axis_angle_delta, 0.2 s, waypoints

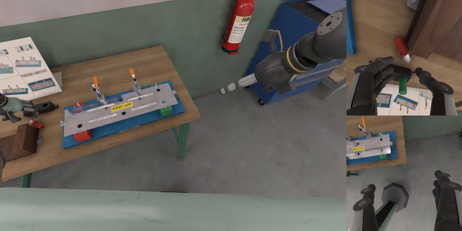R 453 -206 365, 37 23 -90, 34 -93 -10, 126, tips 0 -75 145, 23 74 147, 0 74 147, -23 74 147. L 507 740 78, 18 18 -97, -62 78 3, 47, tips 0 33 145, 23 -31 146, 0 -32 146, -23 -31 146. Base. Camera 124 3 704, 54 1 -84, 3 -100 0

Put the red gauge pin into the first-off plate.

right position: 0.0 0.0 0.0; rotation: 0.66 -0.75 0.05 0.1
left position: 0.0 0.0 -1.0; rotation: -0.77 -0.63 -0.02 0.7; gripper: 4.7; thumb: 0.0 0.0 0.0; index: 0.0 0.0 0.0; middle: 0.0 0.0 0.0; ring: 0.0 0.0 0.0
base: 0.0 0.0 0.0
